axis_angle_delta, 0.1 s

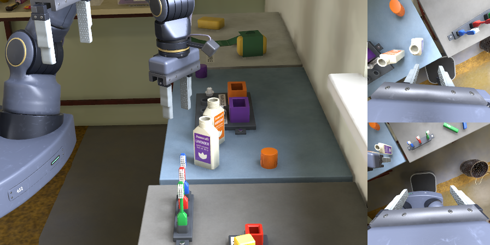R 376 -127 341, 0 0 -100, 0 -100 0, 110. L 477 95 144, 0 0 -100, -30 -95 0, 49. Camera 906 -938 625, -34 84 -42, 93 35 -4

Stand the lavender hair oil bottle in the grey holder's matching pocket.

left position: 0.7 0.3 0.1
